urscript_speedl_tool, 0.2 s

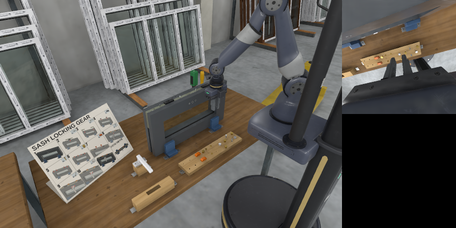R 194 659 989, 1 100 0, 80 -1 60, 19. Base. Camera 1629, -3 57 82, 100 6 0

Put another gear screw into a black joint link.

speedl(in_tool([-0.053, -0.087, 0.204, 0.00, 0.00, 0.00]), a=5)
rq_move(212)
set_base([0.000, 0.000, 0.00])
